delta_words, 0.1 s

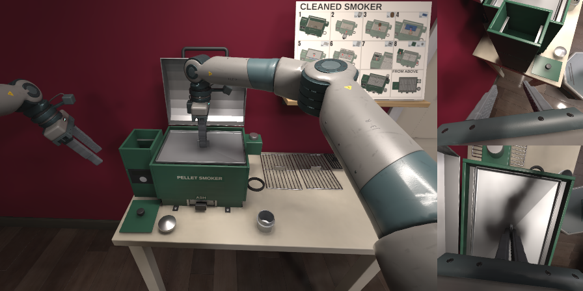R -55 404 609, 0 100 0, -3 0 -100, 6. L -428 427 567, 38 91 20, 47 0 -88, 70. Base. Head -18 34. Camera 607, 0 56 83, 100 0 0

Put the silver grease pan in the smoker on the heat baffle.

R down 34 close 5 L right 0 tipaway 0 B500500500 E501500
